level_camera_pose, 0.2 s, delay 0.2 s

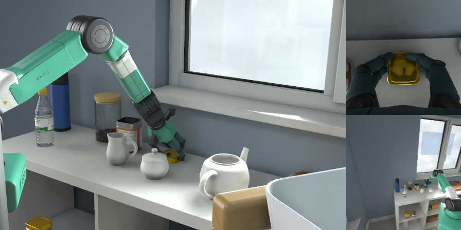R 10 580 1604, 35 80 49, 82 0 -58, 27, tips 19 -29 145, 18 14 141, -18 45 147, -18 -46 147. Camera 607, 0 27 96, 100 -2 0
R502645651535580549582500442027t500500500i500500500m500500500r500500500

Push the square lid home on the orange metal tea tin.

R498633648534580550583500444066t500487501i500527505m500492500r500509500
